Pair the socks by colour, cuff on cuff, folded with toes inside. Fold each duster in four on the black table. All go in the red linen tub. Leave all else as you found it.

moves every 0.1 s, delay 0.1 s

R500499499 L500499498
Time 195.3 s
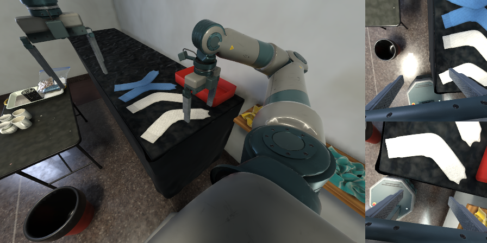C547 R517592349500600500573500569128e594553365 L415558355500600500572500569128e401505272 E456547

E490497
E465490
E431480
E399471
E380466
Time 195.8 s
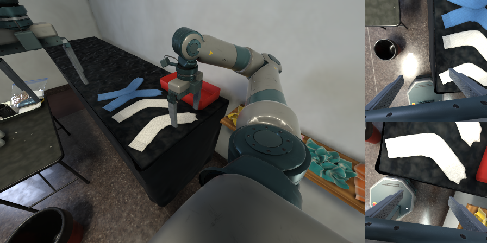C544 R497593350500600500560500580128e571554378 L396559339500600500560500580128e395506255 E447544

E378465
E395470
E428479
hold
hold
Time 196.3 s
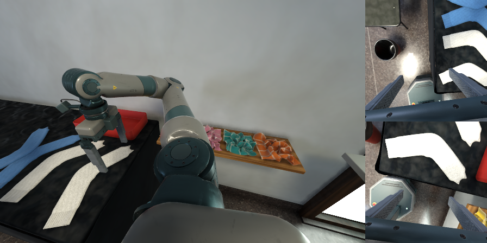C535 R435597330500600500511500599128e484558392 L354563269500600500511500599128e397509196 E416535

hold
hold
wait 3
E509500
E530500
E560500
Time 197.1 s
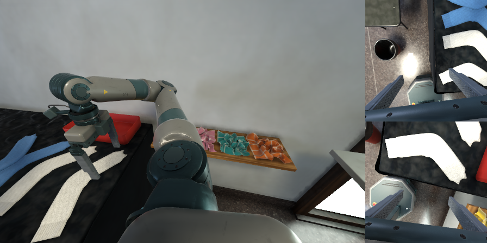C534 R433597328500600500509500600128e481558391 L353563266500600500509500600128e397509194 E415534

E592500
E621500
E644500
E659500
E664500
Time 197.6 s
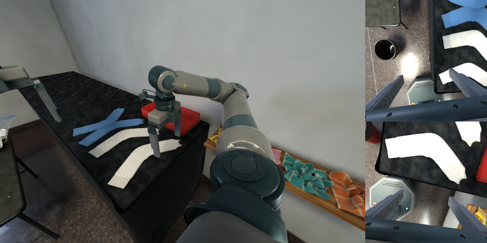C534 R495597348500600500559500580128e569558377 L395563336500600500559500581128e395509252 E446534

E660500
E647500
E625500
E596500
E561500
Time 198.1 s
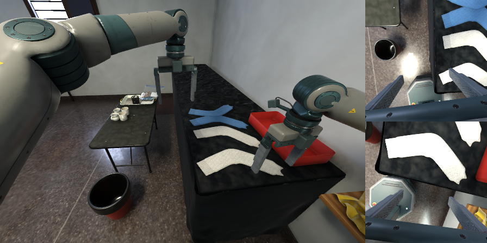C534 R582597315500600500599500515128e655558284 L502563378500600500599500515128e443509318 E491534

hold
hold
hold
hold
hold
hold
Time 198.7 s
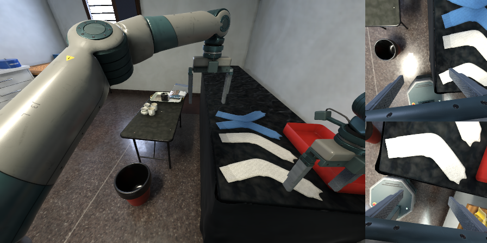C534 R595597301500600500600500500128e662558259 L526563376500600500600500500128e458509325 E500534

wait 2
R498499500
R496499503499501501500
R495500506498502502500e498499507
R493501509497503503500e499498507
R492501512497503504500e497497509
R491502515496504504500e497497512
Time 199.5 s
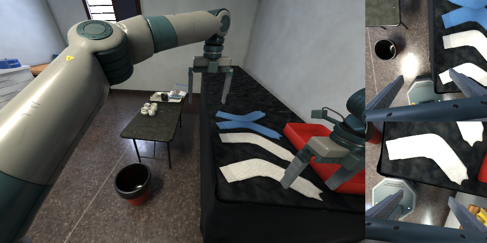C534 R593597303498600498600502497128e661558261 L526563376500600500600500500128e458509325 E500534

R490502519496505505500e496496514
R490503522495507505500e495493515 Le503502500
R490504526495508505500e494491517 Le504503500
R491504528495509505500e493489518 Le505503500
R492505531494510504500e492488519 Le505502500
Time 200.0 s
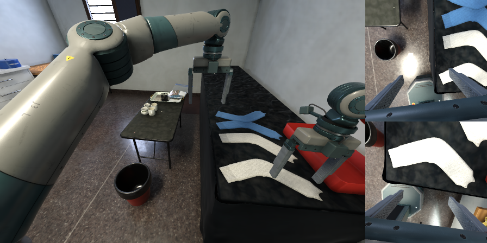C534 R590599311491599492599508490128e660556266 L526563376500600500600500500128e458509325 E500534

R494506533495511504500e491487520
R497507536495512502500e491484520
R500507538496513501500e491479518
R504507539496515500500e490477518
R510507540497516499500e490475516
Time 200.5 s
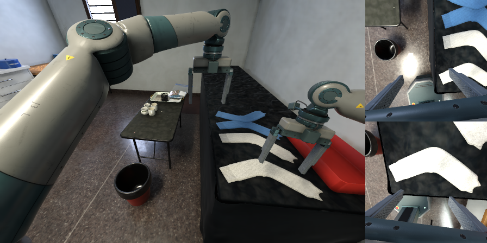C534 R588602324485598486596511475128e656551273 L526563376500600500600500500128e458509325 E500534

R515506541498517498500e490476515
R521506541499517497500e489473514
R526505540500518495500e489472512
R532503539501518494500e489471510
R537500537502518493500e490471507
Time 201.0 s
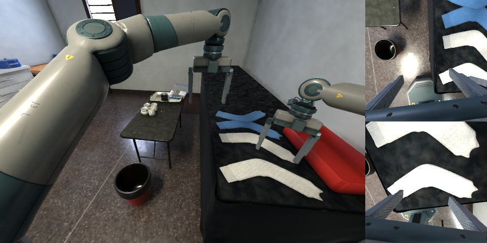C534 R594604340484597485589508454128e652540279 L526563375500600500600500500128e458509325 E500534

R541497535503518493500e490470505
R544495532504517492500e491471502
R546492529505517492500e491473502
R546490526505516492500e491475502
R544489522505514492500e492477501
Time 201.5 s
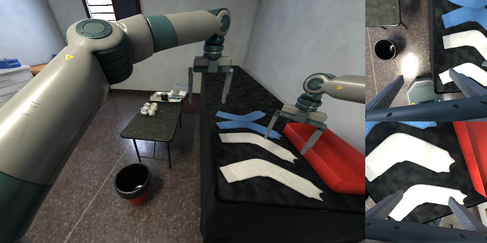C534 R612604354490599492574502433128e649529280 L526563375500600500600500500128e458509325 E500534

R542488518505513493500e493479499
R538488515505511493500e493482500
R533488511504509494500e494485500
R526489508503507495500e495489501
R519491505502505496500e496491501
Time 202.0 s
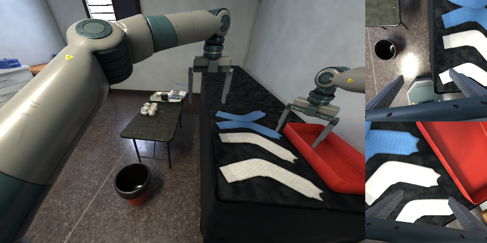C534 R626600361497600498563500423128e647521279 L526563375500600500600500500128e458509325 E500534

R512494502e497495502
R506496501501502499500e497496502
Re498499503
hold
hold
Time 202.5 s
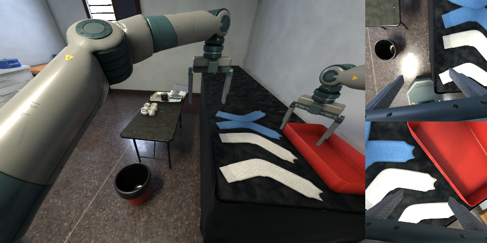C534 R632599362500600500560500420128e646519279 L526563375500600500600500500128e458509325 E500534

hold
hold
R498498499
R497498498
R497497498
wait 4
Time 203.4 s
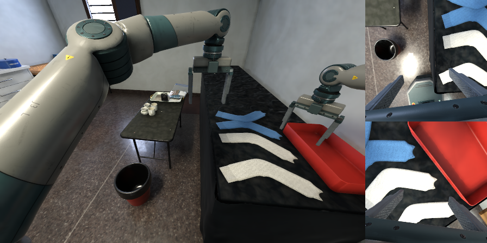C534 R631598362500600500559500420128e646518279 L526563375500600500600500500128e458509325 E500534

R498499499 L497499499
R495499500 L494499498 B501498498
R490499502500499499500 L489499498500499500500 B501496496
R485499504 L485499498500498500500 B502495493
R481499505500498500500 L480499497 B503493491
R475498506500497500500 L474499496500497500500 B503492489
R470499507 L469499496500497500500 B504490488
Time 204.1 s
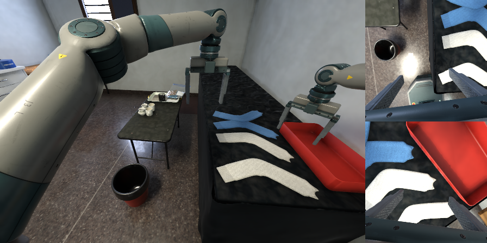C534 R628598363500600500560500420128e645518281 L522563375500600500600500501128e453509326 E500534

R466499507500496500500 L465499495500496500500 B504489486
R462498509501496500500 L460498494500496500500 B505487485
R459499509500495500500e481492521 L457499494500496500500 B505486484
R455498510500495500500e478491523 L454499492500496500500e456496496 B505485482
R452498510500495500500e476490524 L452499492500495500500e455496495 B505485481
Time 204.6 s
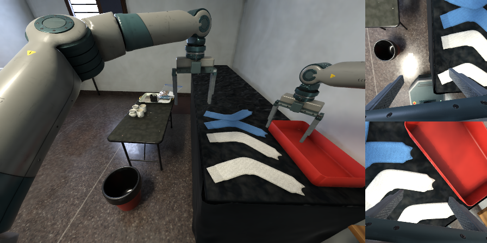C534 R615598367500600500564500423128e640516286 L509563374500600500600500506128e439507326 E500534

R451498509500495500500e476492524 L450499490500495500500e454497493 B506485481
R449498509501495501500e475493525 L449499489500495500500e453498492 B506484481
R449500509500495501500e474494525 L448500489499495500500e453500491 B506484480
R449500508500495501500e473494525 L449499488499495500500e455501490 B506484480
R449499506500495500500 L450498488499495500500e456501488 B506484480
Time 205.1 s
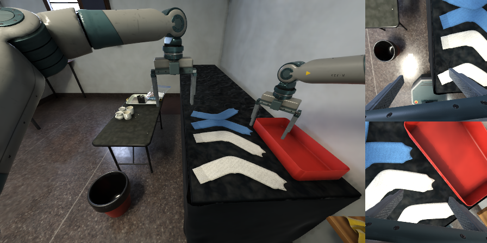C534 R599598371500600500569500427128e633511294 L492563371500600500599500512128e422505324 E500534

R449498506500495500500 L451499488500495500500 B505485481
R452499505500495500500 L453499487500495500500 B505486482
R454498504500495500500 L455499487500495500500 B505486484
R457498504501496500500 L458499487499496500500 B505487485
R461499503501496500500 L463499488499496500500 B504489486
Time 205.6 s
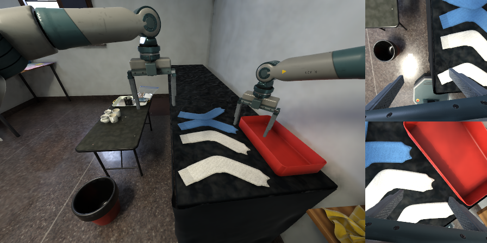C534 R580598374500600499573499432128e622509303 L474563367501600500598499518128e404505318 E500534

R465499502500497501500e478497515 L467499489 B504490487
R469499501500497501500 L470499490500497500500 B503491489
R475499501 L475499491500497500500 B503493491
R481500500500498500500 L481500493 B502495494
R485498500 L486499494 B502496496
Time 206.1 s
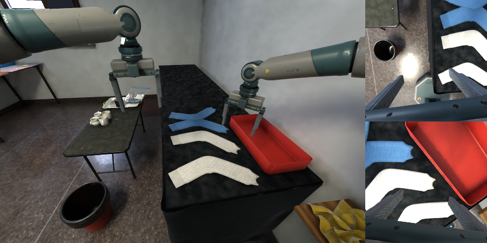C534 R566598375500600500577500436128e614508308 L460563363501600500597499523128e391506313 E500534

Le496499497
R495498499 L496499497
hold
hold
hold
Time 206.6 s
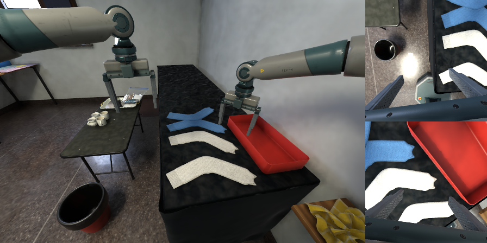C534 R562598375500600500577500437128e611507310 L456563362501600500597499524128e388506310 E500534

hold
E497502
E482515
E459533
E442546
E445543
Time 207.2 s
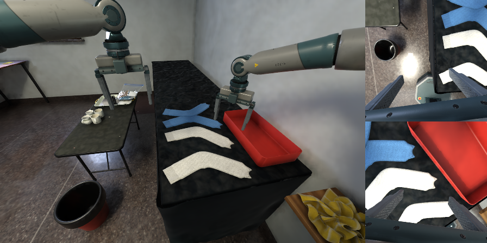C537 R553597379500600500581500441128e606506317 L448562359501600500595499530128e384505304 E497537

hold
hold
hold
hold
hold
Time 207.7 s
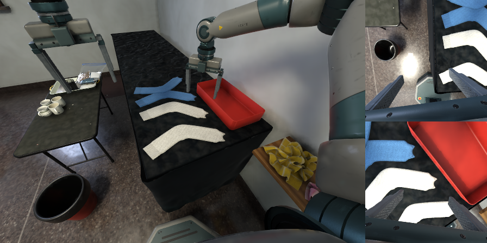C546 R523594388500600500591500458128e587503337 L424558349501600500588499547128e371502283 E486546

hold
hold
R500499499500500500491 L506513511500500500490
R500499499500500500481 L512527523500500500481
L517539532
R500500500500500500491 L519543536500500500490
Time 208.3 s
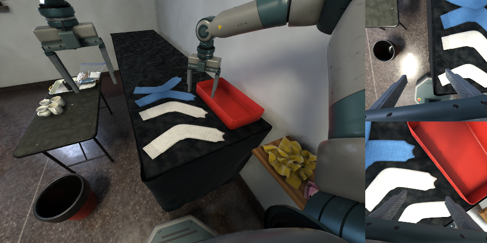C546 R523594388500600500591500458109e587503337 L426563353501600500588500548109e372503285 E486546

L519543535
R500499498500500500492 L518543534501500500490e523522531
R500499498 L518542532
R500501499500500500492e501509504 L517541530501500500490
R501504499e503513506 L516541529
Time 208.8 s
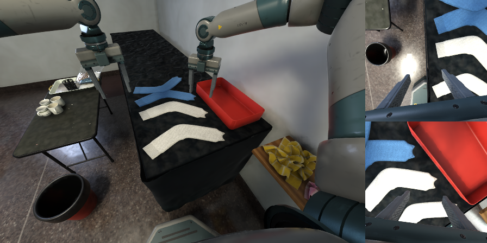C546 R523594388500600500591500458092e587503337 L432578365501600499588500548089e381511297 E486546

R501508500500500500492e504517507 L515540527501500500491
R501512500e504518508 L515540525
R501514501501500500492e503519508 L515539523501500500490
R501518501e502519508 L514538521
R501520501500500500492e502522509 L513537519501500500494
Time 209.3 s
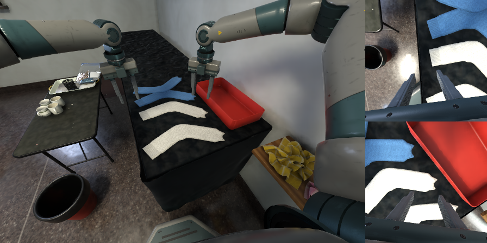C546 R523597388500600500591500458068e589508339 L438594376501600499588500548060e389520306 E486546

R501524501 L512537517
R501526502500500500492 L511536516501500500494
R501529502 L512535514
R501531502501499500492 L511534513501499500494
R502534502 L510533512
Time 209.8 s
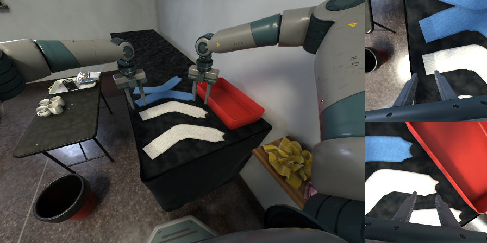C546 R523608390500600500591500458044e590515342 L444610384500600499588500548042e396530313 E486546

R502536503500500500492 L509533510501500500494
R502538503500500500500e499531510 L508532509e517522511
R502537503e500533510 L508531507e517520509
R501528502 L505522505
L503512502500500500500
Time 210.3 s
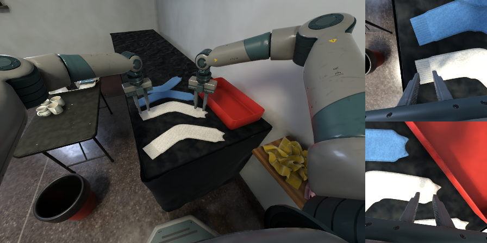C546 R524622391500600499591499458036e590524345 L447623388500600500588500548036e401538317 E486546

hold
hold
hold
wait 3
R500499499 L499498498
L499498497
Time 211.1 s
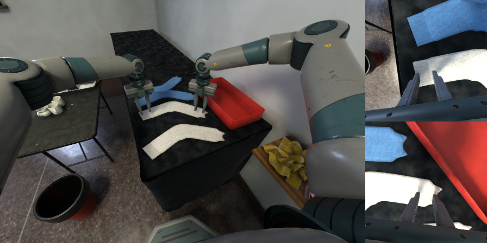C546 R524625391500600500591500458036e590528345 L448625388500600500588500548036e403540317 E486546

hold
hold
R500499499
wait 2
R500501500 L500501499
R500504500 L500504500
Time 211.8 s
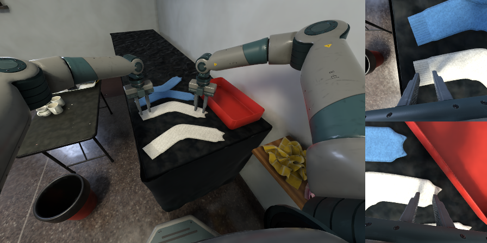C546 R524625391500600500591500458036e590528345 L448625388500600500588500548036e403539317 E486546

R499506501 L500507500
R499507501 L500508500
R499507501 L500508500
R499506501 L500507500
R499504501 L500505500
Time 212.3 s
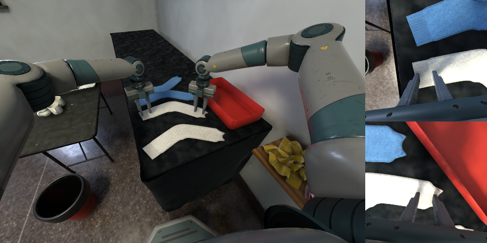C546 R524628392500600500591500458036e589529346 L448628389500600500588500548036e403541318 E486546

hold
hold
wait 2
R500501499 L500500499
R500502499 L499502499
R500502499
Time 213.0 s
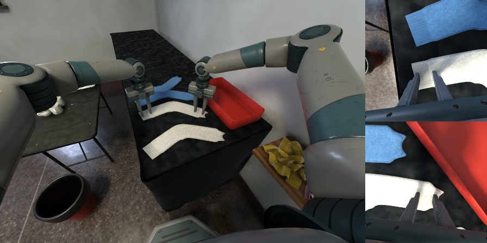C546 R524629393500600500591500458036e589530346 L448629389500600500588500548036e403542318 E486546

hold
hold
R500502499 L500502499
R500504499 L500503499
hold
R500504499500500500500
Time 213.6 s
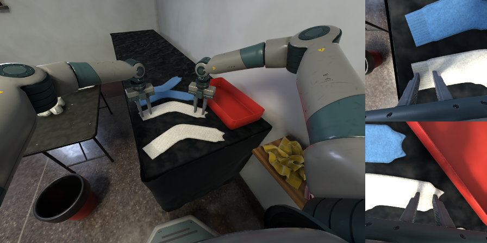C546 R524630393500600500591500458036e589531347 L448630389500600500588500548036e404543318 E486546

hold
hold
R499503499500500500494 L500502499500500500494
R498503500500500500490 L501502500500500500490
R497503500 L502502500
